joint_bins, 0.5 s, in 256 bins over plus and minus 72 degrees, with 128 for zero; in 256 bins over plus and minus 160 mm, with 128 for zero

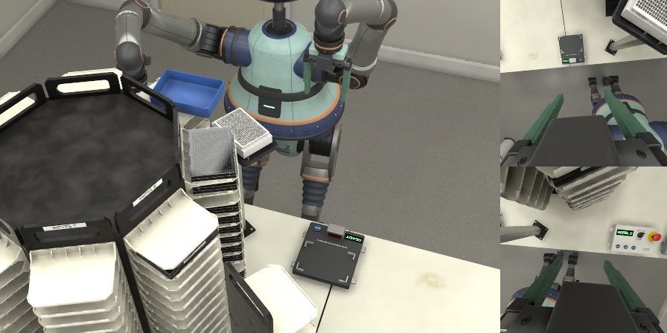R joints 138 28 -122 66 -50 102 -150, 485 -232 338, 0 0 -100, 0 -100 0, 80. L joints 164 16 -147 56 -24 116 -162, 382 232 487, 0 0 -100, 0 -100 0, 80. Torso joints 335. Camera 1580 521 1555, -63 -26 -73, -34 94 -4

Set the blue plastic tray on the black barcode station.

128 128 128 128 128 128 128 255 128 129 129 128 127 128 129 255 164
